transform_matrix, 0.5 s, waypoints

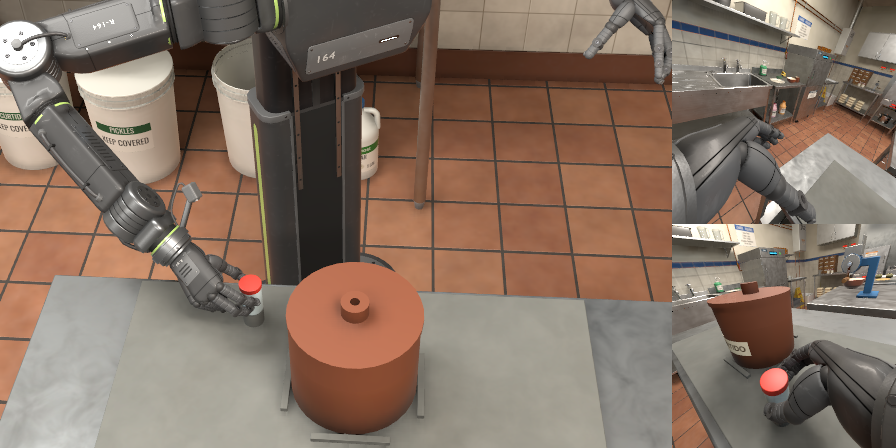R 400 -329 80, 13 72 -69, 98 -18 0, 37, tips 13 14 105, 19 64 106, 5 63 106, -8 34 56, -18 33 50. L 486 228 366, 45 -65 -61, -81 -59 3, 81, tips 13 10 103, 18 -89 104, 3 -89 105, -11 -90 102, -24 -88 86. Base. Camera 1298 -608 1140, -64 31 -70, 44 90 -1
right matrix: 0.122 0.984 0.128 0.400 0.675 -0.177 0.716 -0.329 0.728 -0.001 -0.686 0.080; gripper: 0.037; thumb: 0.013 0.014 0.105; index: 0.019 0.064 0.106; middle: 0.005 0.063 0.106; ring: -0.008 0.034 0.056; little: -0.018 0.033 0.050
left matrix: 0.381 -0.809 0.447 0.486 -0.479 -0.586 -0.653 0.228 0.791 0.034 -0.611 0.366; gripper: 0.081; thumb: 0.013 0.010 0.103; index: 0.018 -0.089 0.104; middle: 0.003 -0.089 0.105; ring: -0.011 -0.090 0.102; little: -0.024 -0.088 0.086
base: 0.000 0.000 0.000

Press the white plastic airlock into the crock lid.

right matrix: 0.124 0.984 0.129 0.400 0.675 -0.179 0.716 -0.327 0.727 -0.001 -0.687 0.076; gripper: 0.013; thumb: 0.013 0.016 0.104; index: 0.020 0.053 0.106; middle: 0.005 0.058 0.105
left matrix: 0.379 -0.809 0.448 0.486 -0.479 -0.586 -0.654 0.228 0.792 0.033 -0.610 0.366
